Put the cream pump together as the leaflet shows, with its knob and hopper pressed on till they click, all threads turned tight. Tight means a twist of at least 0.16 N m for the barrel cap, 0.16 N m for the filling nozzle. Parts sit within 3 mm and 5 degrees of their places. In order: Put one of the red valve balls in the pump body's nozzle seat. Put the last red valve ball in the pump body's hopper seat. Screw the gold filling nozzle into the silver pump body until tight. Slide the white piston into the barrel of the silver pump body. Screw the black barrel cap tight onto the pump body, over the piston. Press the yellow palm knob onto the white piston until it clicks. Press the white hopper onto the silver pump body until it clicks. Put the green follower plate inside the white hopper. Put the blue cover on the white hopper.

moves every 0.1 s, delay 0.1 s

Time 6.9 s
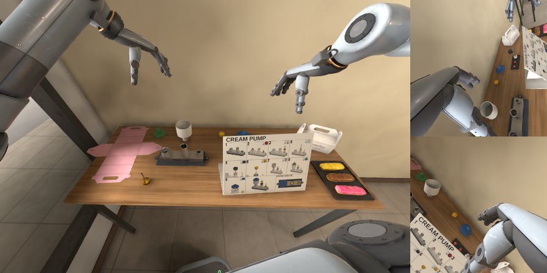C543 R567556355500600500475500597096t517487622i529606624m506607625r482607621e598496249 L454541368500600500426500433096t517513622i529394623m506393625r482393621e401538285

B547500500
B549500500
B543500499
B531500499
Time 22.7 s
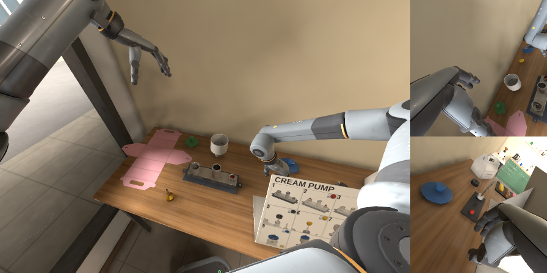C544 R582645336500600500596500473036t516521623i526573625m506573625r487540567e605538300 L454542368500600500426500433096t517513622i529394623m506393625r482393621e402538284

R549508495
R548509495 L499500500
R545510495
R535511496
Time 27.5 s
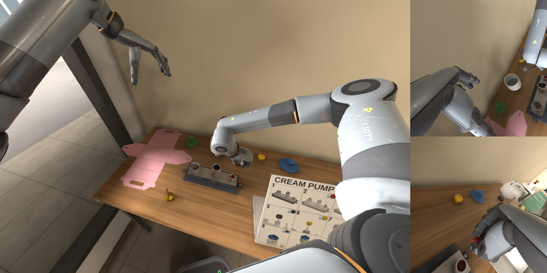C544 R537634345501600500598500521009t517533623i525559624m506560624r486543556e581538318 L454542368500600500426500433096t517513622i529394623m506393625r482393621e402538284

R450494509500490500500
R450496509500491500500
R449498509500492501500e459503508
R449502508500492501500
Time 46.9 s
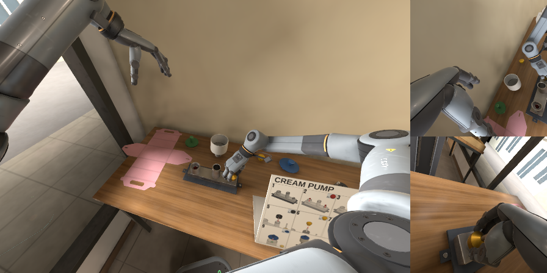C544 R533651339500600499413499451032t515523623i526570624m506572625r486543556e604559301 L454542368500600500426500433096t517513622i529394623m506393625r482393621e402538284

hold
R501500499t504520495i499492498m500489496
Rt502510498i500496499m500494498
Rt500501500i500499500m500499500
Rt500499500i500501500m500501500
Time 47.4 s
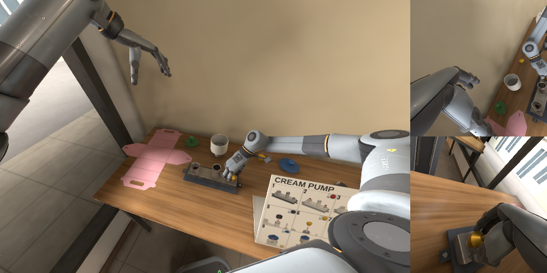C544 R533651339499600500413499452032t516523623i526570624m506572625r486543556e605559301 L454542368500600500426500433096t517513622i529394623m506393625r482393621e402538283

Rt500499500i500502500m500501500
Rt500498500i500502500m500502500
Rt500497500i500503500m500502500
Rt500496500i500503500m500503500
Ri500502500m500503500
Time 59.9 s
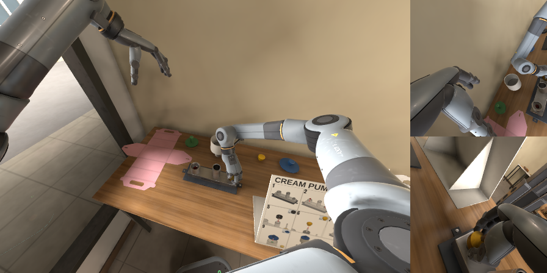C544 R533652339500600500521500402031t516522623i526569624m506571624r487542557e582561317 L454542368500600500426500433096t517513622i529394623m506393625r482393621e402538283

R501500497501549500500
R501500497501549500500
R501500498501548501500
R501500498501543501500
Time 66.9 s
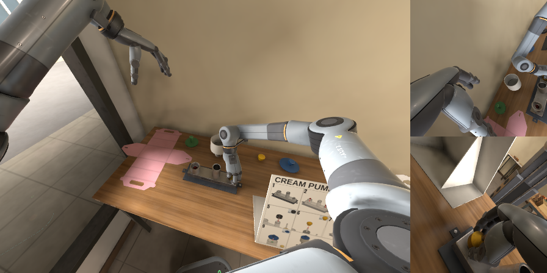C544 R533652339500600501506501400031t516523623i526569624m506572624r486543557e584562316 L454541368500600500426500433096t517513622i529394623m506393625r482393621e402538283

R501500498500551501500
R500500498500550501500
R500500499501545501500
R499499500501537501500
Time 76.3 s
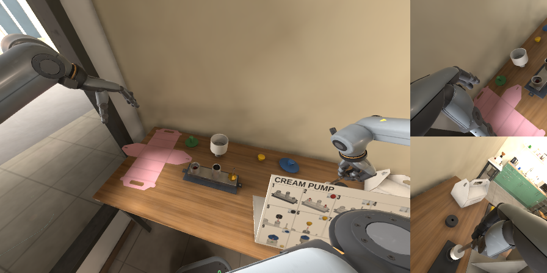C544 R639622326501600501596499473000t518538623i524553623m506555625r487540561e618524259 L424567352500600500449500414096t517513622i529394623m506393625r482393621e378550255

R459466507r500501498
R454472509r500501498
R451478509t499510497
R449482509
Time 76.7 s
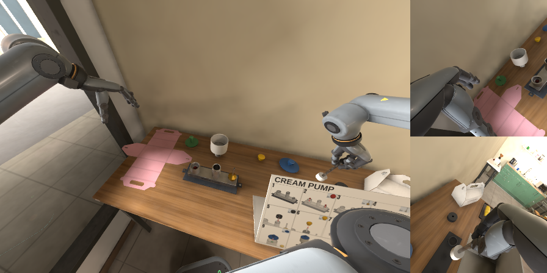C544 R622606329501600501596500473000t518539623i524553623m506555625r487541558e618522257 L424567352500600500449500414096t517513622i529394623m506393625r482393621e378550255

R447486508r500501499
R447489509
R447492509
R446494509
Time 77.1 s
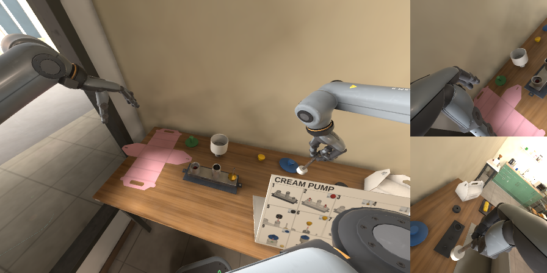C544 R602600332501600500596499473000t518539623i524553623m506555625r487542557e618526267 L425567352500600500449500414096t517513622i529394623m506393625r482393621e378550255

R445496509
R445499509500500501500e485514544
R446500509e479508544
R446501509e473503544
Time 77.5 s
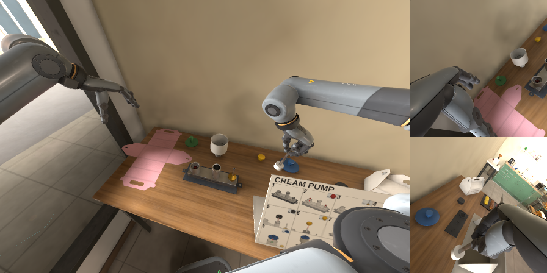C544 R575597335501600500596499473000t518539623i524553623m506556625r487542557e613532285 L424567352500600500449500414096t517513622i529394623m506393625r482393621e378550255

R446503509e468500543
R446505509500500501500e464499540
R446506508e459496537
R446507508e456492533
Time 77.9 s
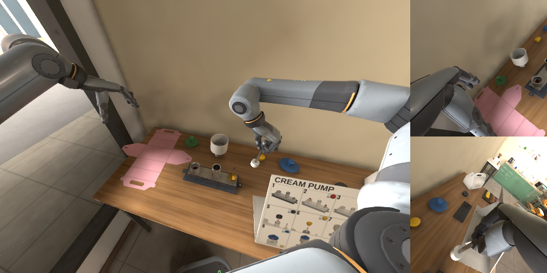C544 R551599339501600500596499473000t518539623i524553623m506556625r487542557e599533304 L424567352500600500449500414096t517513622i529394623m506393625r482393621e378550255

R446509508e452490529
R447511508e449488524
R448514508500499501500e446488519
R456516507e452491513
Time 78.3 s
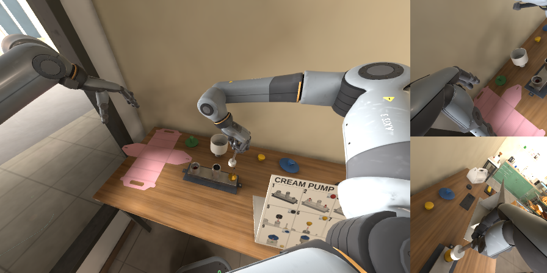C544 R527603342501600500596499472000t518539623i524553623m506556625r487542557e578529317 L425567352500600500449500414096t517513622i529394623m506393625r482393621e378550255

R469516505e465500509
R483512502e482503505
R495507500
hold
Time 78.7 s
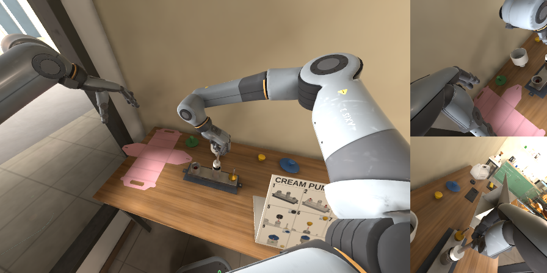C544 R513610344501600500596499473000t518539623i524553623m506556625r487542557e562528321 L425567352500600500449500414096t517513622i529394623m506393625r482393621e379550255

R502500499500500501500
R500499499
R500501500
R503505500
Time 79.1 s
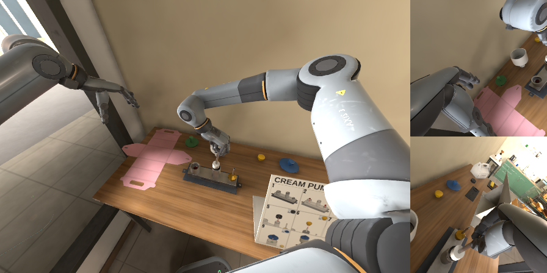C544 R513610344500600500596500473000t518539623i524553623m506556625r487542557e561528322 L424567352500600500449500414096t517513622i529394623m506393625r482393621e378550255

R505508500
R504509500
R500508501t498509497r500501500
R496506503
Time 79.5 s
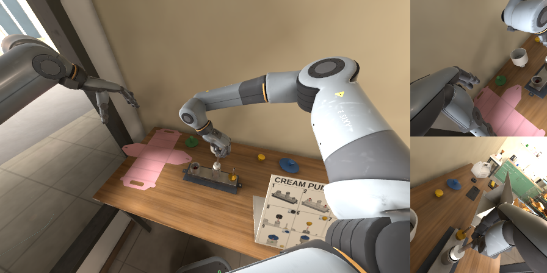C544 R514614344500600500596500473000t518539623i524553623m506556625r487542557e562530322 L424567352500600500449500414096t517513622i529394623m506393625r482393621e378550255

R496504503
R498502501
hold
hold
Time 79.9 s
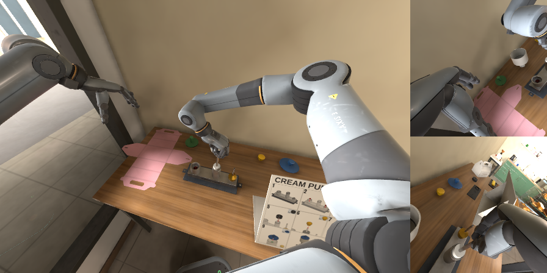C544 R513616345500600500596500473000t517538623i524552623m506556625r486543557e560531322 L425567352500600500449500414096t517513622i529394623m506393625r482393621e379550255

hold
hold
R500508500
R500517500
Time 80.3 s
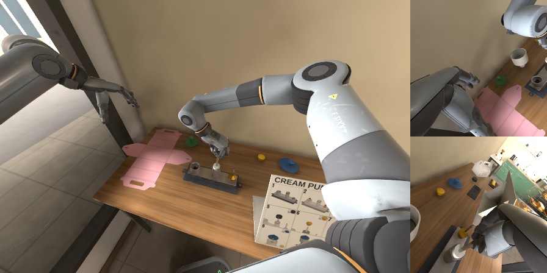C544 R513616345500600500596500473000t517538623i524552623m506556625r486543557e560531322 L424567352500600500449500414096t517513622i529394623m506393625r482393621e378550255

R500521500
R500522500
R500521500
R500520499
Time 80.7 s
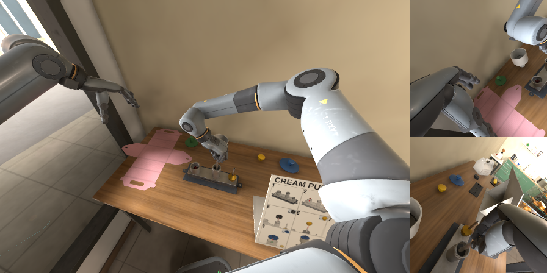C544 R513624345500600500596500473000t517538623i524552623m506556625r486543557e558536324 L425567352500600500449500414096t517513622i529394623m506393625r482393621e378550255

R500515499
R500510500
hold
R500501500
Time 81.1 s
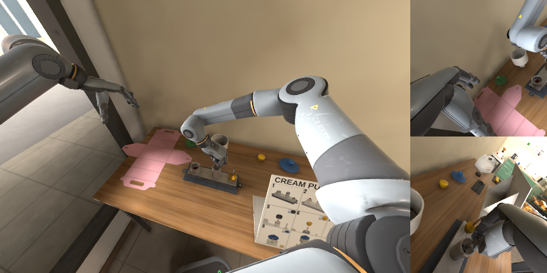C544 R513631345500600500596500473000t517538623i524552623m506556625r486543557e557540324 L425567352500600500449500414096t517513622i529394623m506393625r482393621e378550255

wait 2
Rt500505499i500499500m500495498
Rt500501500i500501500m500499500
Rt500499500m500501500
Rt500499500i500502500m500502500
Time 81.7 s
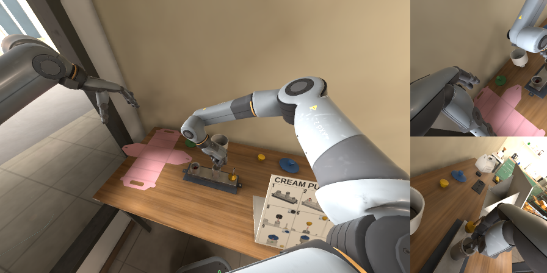C544 R513632345500600500596500473000t517538624i524553624m506556625r486543557e557540324 L425567352500600500449500414096t517513622i529394623m506393625r482393621e378550255

Rt500498499i500503500m500502499
Rt500497499i500503500m500503499
Rt500491499i501511500m500510499r500499504
Rt500486500i501515501m500514499r500498506
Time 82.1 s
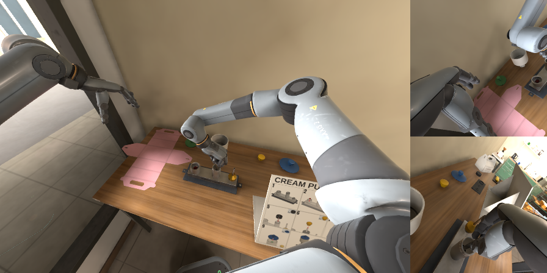C544 R513632345500600500596500473005t517536623i524555623m506559625r486543557e557540324 L425567352500600500449500414096t517513622i529394623m506393625r482393621e378550255

Rt500483501i502519501m500516500r500497507
Rt500482501i502519501m500516500r500498506
Rt500482500i502519500m500517500
Ri501512500m500512500
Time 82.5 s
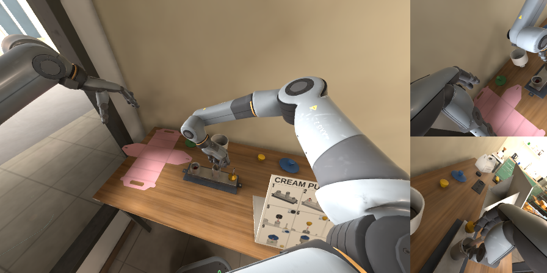C544 R513632345500600500596500473041t517518624i526575625m506576624r487540564e557540324 L425567352500600500449500414096t517513622i529394623m506393625r482393621e378550255

Rr500500501
Ri500502500
hold
hold
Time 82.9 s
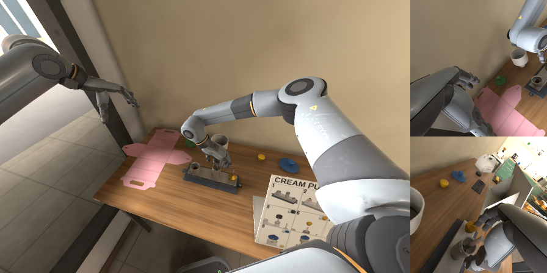C544 R513632345500600500596500473065t517506623i527587625m506588624r487540566e557540324 L425567352500600500449500414096t517513622i529394623m506393625r482393621e378550255

R500494499
R500483499
R507473499
R520468498
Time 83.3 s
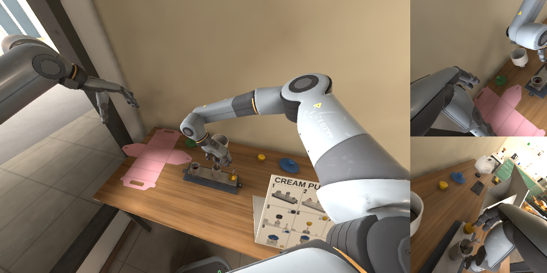C544 R513627345500600500596500473066t517505623i527588625m506588624r487540566e558538324 L425567352500600500449500414096t517513622i529394623m506393625r482393621e379550255

R535473497r500500501
R547484496e539482485
R554495496e541486482
R555500496
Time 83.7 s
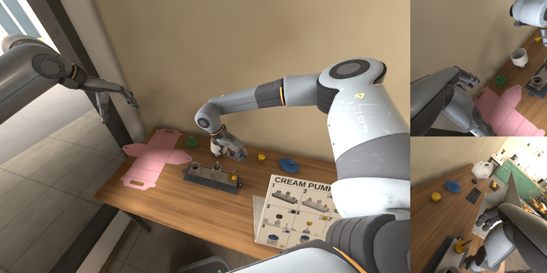C544 R530617344499600500596501473066t517505623i527588625m506588624r487540567e572529319 L425567352500600500449500414096t517513622i529394623m506393625r482393621e378550255

R554503495
R554505495
R555506495
R554507495
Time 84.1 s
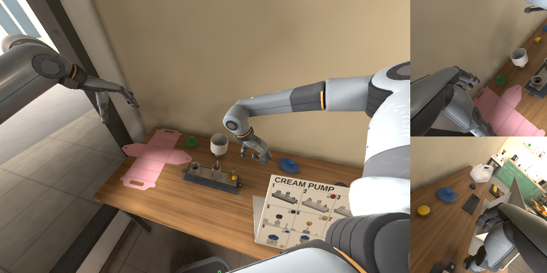C544 R554619343499600500596501473066t517505623i527588625m506588624r487540567e590527310 L425567352500600500449500414096t517513622i529394623m506393625r482393621e378550255

R554508496
R554508496
R554509495
R553510495
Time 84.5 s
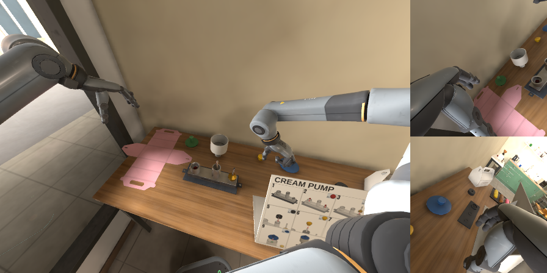C544 R575622341499600500596501473066t517505623i527588625m506588624r487540567e604528297 L424567352500600500449500414096t517513622i529394623m506393625r482393621e378550255

R553510495
R553511495
R553512495
R553512495
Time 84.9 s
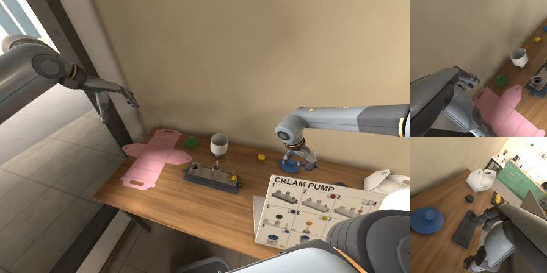C544 R601627339499600500596501473066t517505623i527588625m506588624r487540567e613530284 L424567352500600500449500414096t517513622i529394623m506393625r482393621e378550255

R553512496
R553513496
R552514495
R552515495
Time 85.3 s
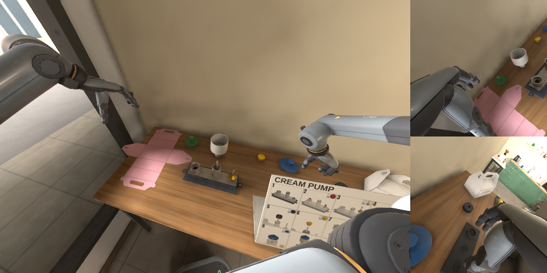C544 R625633338499600500596501473066t517505623i527588625m506588624r487540567e617531277 L424567352500600500449500414096t517513622i529394623m506393625r482393621e378550255

R552516495
R551517495
R550518496
R550519497
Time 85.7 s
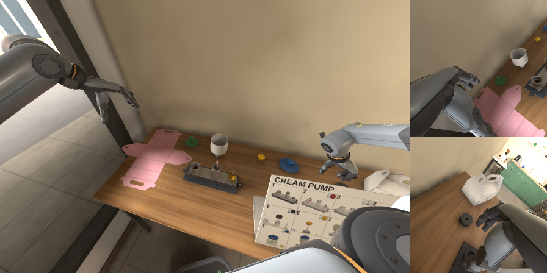C544 R648641336499600500596501473066t517505623i527588625m506588624r487540567e617533276 L424567352500600500449500414096t517513622i529394623m506393625r482393621e378550255

R549522496
R546525496
R537526497
R524525499
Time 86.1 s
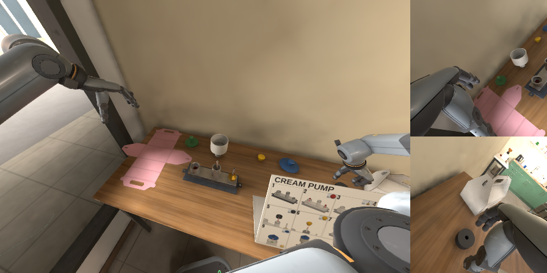C544 R669651335499600500596501473066t517505623i527588625m506588624r487540567e616539283 L424567352500600500449500414096t517513622i529394623m506393625r482393621e378550255

R512519499
hold
R499501500
hold
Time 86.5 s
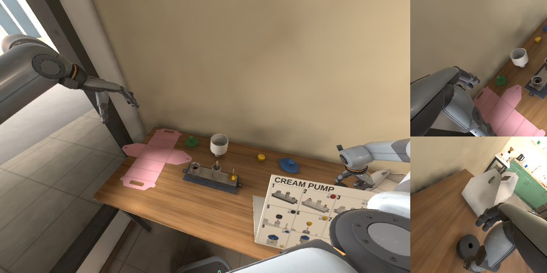C544 R673657334499600500596501473066t517505623i527588625m506588624r487540567e614547288 L424567352500600500449500414096t517513622i529394623m506393625r482393621e378550255

hold
R500509500t500502500i500499500
R501517501500500499500t500507500i500497500m500498500r500500499
R501519501t500504500
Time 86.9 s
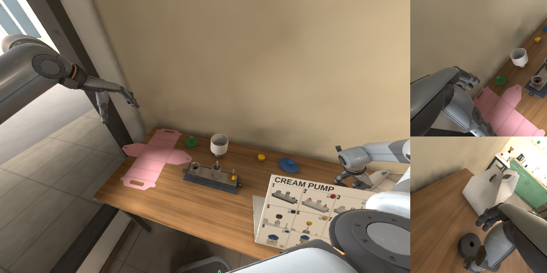C544 R673659335499600500596501473066t517506623i527588625m506588624r487540567e614548288 L425567352500600500449500414096t517513622i529394623m506393625r482393621e378550255

R500517501t500503500
R500510500t500507500i500496500m500496500r500501499
Rt500499500i500499500m500498500r500500501
R500499500r500500501
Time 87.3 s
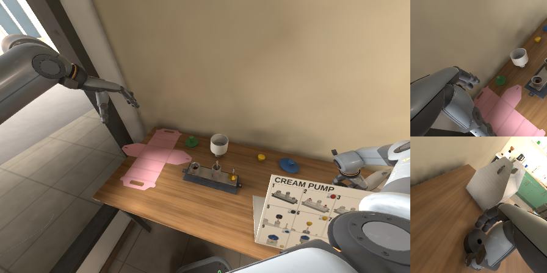C544 R674666335500600500596500473055t517513623i527584625m506585624r487540566e613554291 L424567352500600500449500414096t517513622i529394623m506393625r482393621e378550255

hold
hold
hold
Rt500507500i499494500m500495500
Rt500512500i499489500m500489500
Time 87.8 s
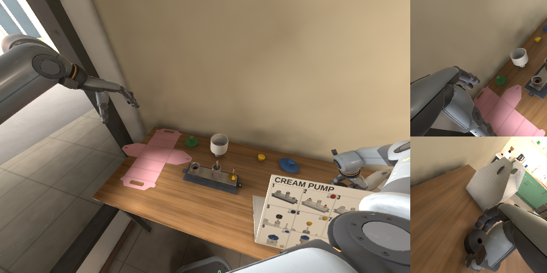C544 R674666335500600500596500473058t517509623i527584625m506584624r487540567e613554291 L424567352500600500449500414096t517513622i529394623m506393625r482393621e378550255

Rt500512500i499488500m500488500
Rt500502500i500499500m500499500
Rt500508499i500500499m500498499r500500498
Rt501516497i500497499m500495498r500500497
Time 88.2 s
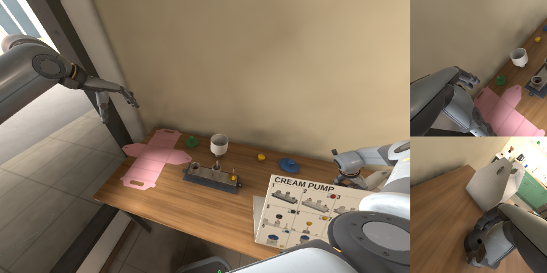C544 R674666335500600500596500473046t517515624i526576625m506578625r487540567e613554291 L425567352500600500449500414096t517513622i529394623m506393625r482393621e378550255

Rt501518497i500494499m500492498
Rt501518497i499491499m500489497r500500497
R498494500500499500500i499490499r500500497
R494485500500496500500r500500497
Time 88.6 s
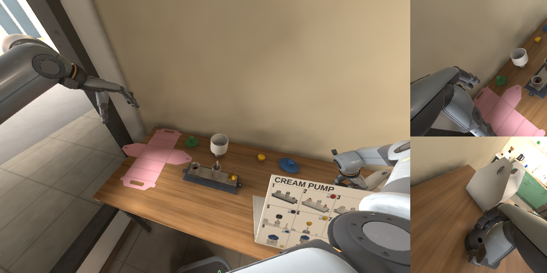C544 R673665335500600500596500473043t517518623i526576624m506579624r487540563e613554291 L424567352500600500449500414096t517513622i529394623m506393625r482393621e378550255

R484477500500491500500i499492499r500500497
R470473501500487500500e510466477
R460472503500483500500t501518497r500501497e510468471
R455474504499480499500
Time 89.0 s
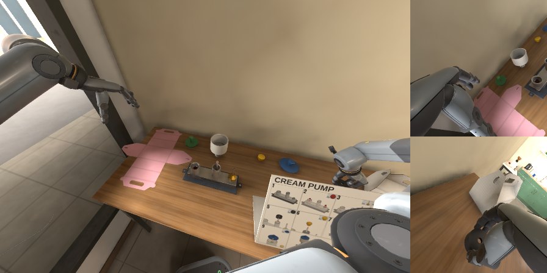C544 R664655335500600500599500488043t517518623i526576624m506578624r487540560e616543285 L424567352500600500449500414096t517513622i529394623m506393625r482393621e378550255

R452478503499478500500
R452480504499476500500r500501498
R451482504499475500500
R451483504500475500500
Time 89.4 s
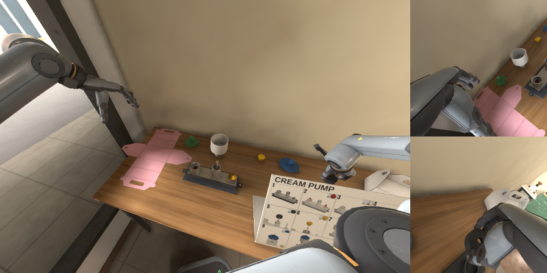C544 R643645337501600500597499523043t517518623i526576624m506578624r487542557e619533271 L424566352500600500449500414096t517513622i529394623m506393625r482393621e378550255

R450484504500474501500
R450485504499472501500
R450486504499472500500
R450486503499472500500
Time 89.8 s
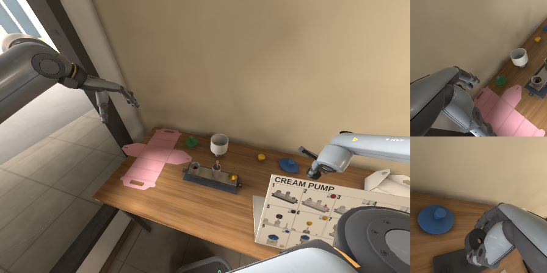C544 R621638338501600500580500561043t517518623i526576624m506578624r487542556e620529262 L425566352500600500449500414096t517513622i529394623m506393625r482393621e378550255

R449486504500471501500
R449487504500471501500
R450488504500471500500
R449488504499471500500e501501498
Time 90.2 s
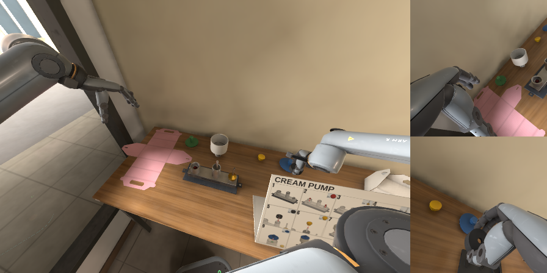C544 R598632340501600500546500589043t517518623i526576624m506578624r487542556e620527257 L425566352500600500449500414096t517513622i529394623m506393625r482393621e378550255

R449489504499471500500
R449489504500471501500
R449490504499472501500
R448490504499473500500
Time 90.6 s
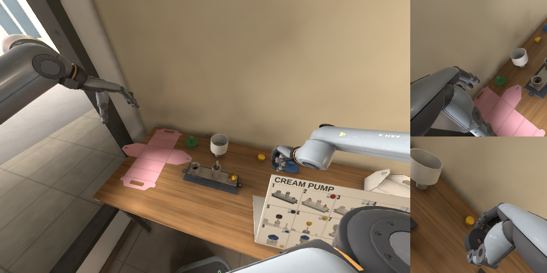C544 R576627341501600500503500600043t517518623i526576624m506578624r487542556e620527258 L425567352500600500449500414096t517513622i529394623m506393625r482393621e378550255

R448491504500474500500
R448491504500475501500
R448492504500476501500
R448493505500477501500
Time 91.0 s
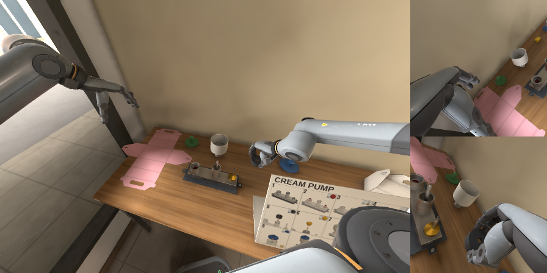C544 R553623342501600500464500593043t517518623i526576624m506578624r487542556e619529267 L425567352500600500449500414096t517513622i529394623m506393625r482393621e378550255

R448494505500479500500
R448496504500481500500
R455501503500484500500e485506535
R467505502500488501500
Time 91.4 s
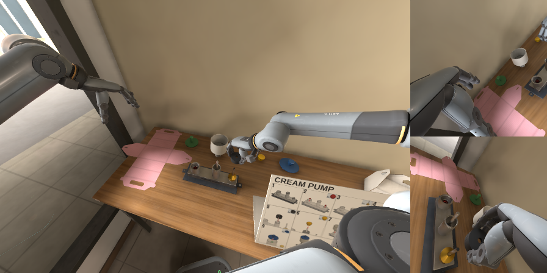C544 R530621344501600500437500578043t517518623i526576624m506578624r487542556e615532283 L424567352500600500449500414096t517513622i529394623m506393625r482393621e378550255

R480506501500493501500
hold
hold
hold
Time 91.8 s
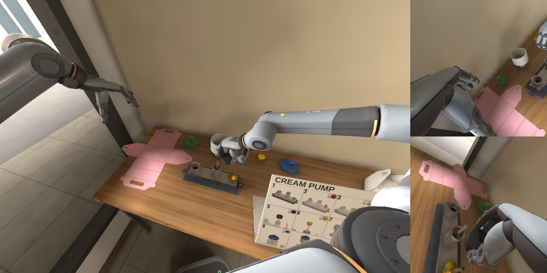C544 R523622344500600500430500572043t517518623i526576624m506578624r487542556e610534291 L425566352500600500449500414096t517513622i529394623m506393625r482393621e379550255

R500500500500500500500
R494500500
R484500499
R476501498
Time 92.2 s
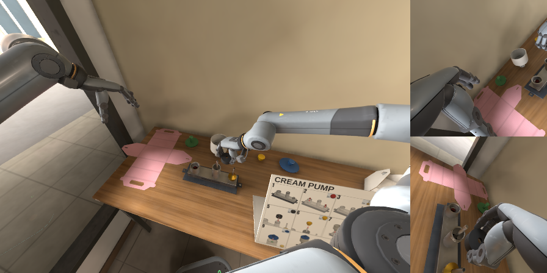C544 R521622344500600500431500572043t517518623i526576624m506578624r487542556e610534292 L424566352500600500449500414096t517513622i529394623m506393625r482393621e378550255

R473503498
R479506499
R491511499
R499513499
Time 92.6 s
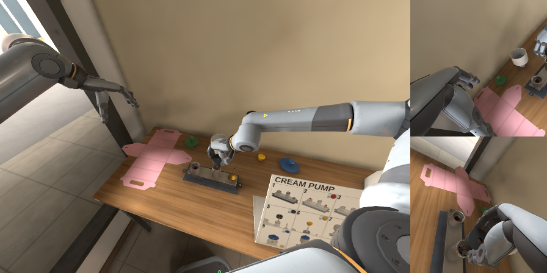C544 R512624343500600500431501572043t517518623i526576624m506578624r487542556e604536300 L425566352500600500449500414096t517513622i529394623m506393625r482393621e379550255

R501512499t502518497r500501500
R500512500
R499514501
R499516501
